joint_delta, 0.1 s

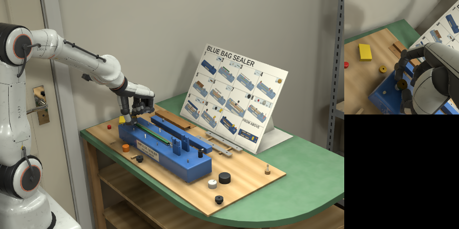R joints -21 4 121 -18 20 11, 584 212 77, 2 0 -100, 96 27 2, 0, tips 9 52 154, 40 80 156, 9 63 99, -14 58 89, -31 58 79. Torso joints 457. Base. Camera -321 -1293 960, 52 73 -44, 80 -60 -5

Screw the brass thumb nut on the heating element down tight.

Rt505504499i496495499m500500499r500500500l501500500 B500500500
